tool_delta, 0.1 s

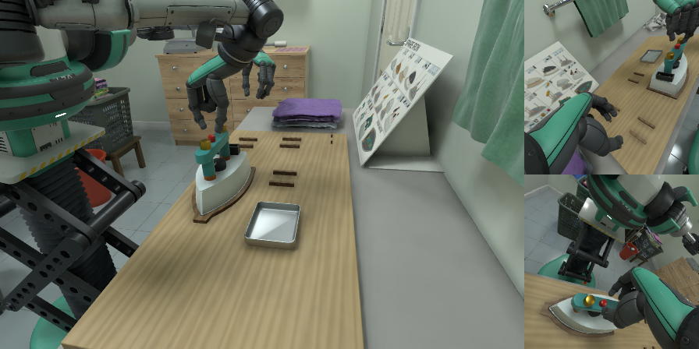R -109 191 558, -3 100 2, -85 -4 53, 12, tips 15 27 124, 15 66 125, 6 44 74, -9 40 65, -22 39 58. L -32 208 871, -17 96 -20, -75 0 67, 36, tips 15 -21 125, 24 -73 126, 7 -72 126, -10 -40 66, -21 -39 59. Base. Camera 364, -2 48 88, 100 4 0

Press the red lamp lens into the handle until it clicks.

R511496484500501484499t500501500i500500500m500500500l500500501 L500500500500500500501t500500500i500500500m500500500r500500500l500500500 B500500500
